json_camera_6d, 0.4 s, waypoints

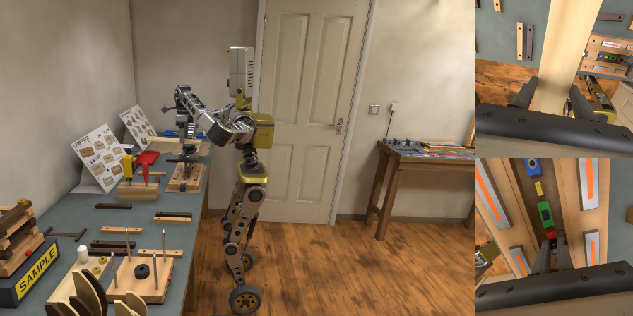R -296 79 1757, -6 93 35, -100 -5 -4, 13. L -246 -89 1336, -6 94 35, 6 -34 94, 57. Base. Camera 742, 5 -93 -35
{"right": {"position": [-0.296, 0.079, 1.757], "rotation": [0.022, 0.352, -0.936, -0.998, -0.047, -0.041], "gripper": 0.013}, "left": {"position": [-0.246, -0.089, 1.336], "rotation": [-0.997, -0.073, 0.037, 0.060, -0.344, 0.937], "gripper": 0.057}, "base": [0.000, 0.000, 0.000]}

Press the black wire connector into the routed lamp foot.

{"right": {"position": [-0.296, 0.079, 1.758], "rotation": [0.013, 0.358, -0.934, -0.998, -0.046, -0.031], "gripper": 0.028}, "left": {"position": [-0.247, -0.089, 1.336], "rotation": [-0.997, -0.071, 0.037, 0.060, -0.344, 0.937], "gripper": 0.046}, "base": [0.000, 0.000, 0.000]}
